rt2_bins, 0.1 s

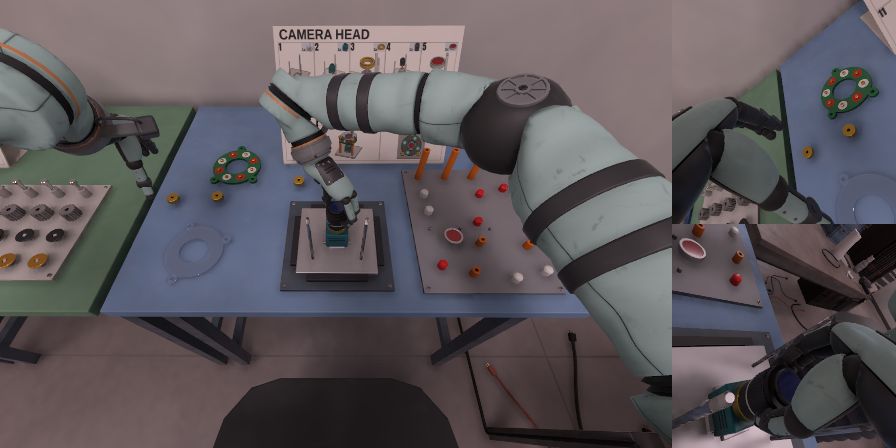R 446 -5 99, 0 0 -100, -78 -63 0, 34, tips 10 14 104, 20 59 105, 7 62 105. L 447 286 206, 0 0 -100, -94 -34 0, 81, tips 13 10 103, 18 -89 104, 3 -90 105. Base. Head 0 48. Camera 131 1 509, 58 0 -82, 0 -100 0

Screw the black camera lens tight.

0 128 128 128 128 128 126 197 128 128 128 128 128 128 128 128 128 128 128 128 128 128 128 0 128 128 128 128 128 128 128 128 128 128 128 128 128 128
